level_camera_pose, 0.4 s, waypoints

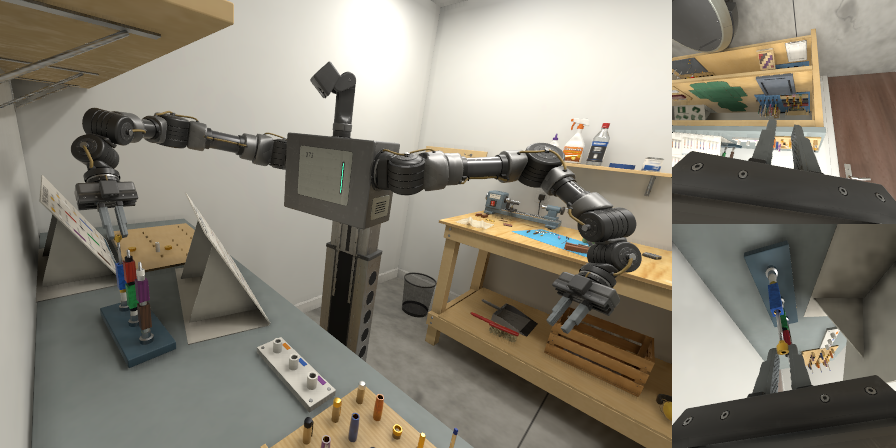R -484 259 666, 45 79 -42, 68 0 73, 15. L 557 366 612, -61 74 -28, 35 -7 -93, 22. Base. Camera 1341, 3 28 96, 100 -9 0
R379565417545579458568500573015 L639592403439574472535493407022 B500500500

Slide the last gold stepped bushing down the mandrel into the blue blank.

R379568416545579458568500573009
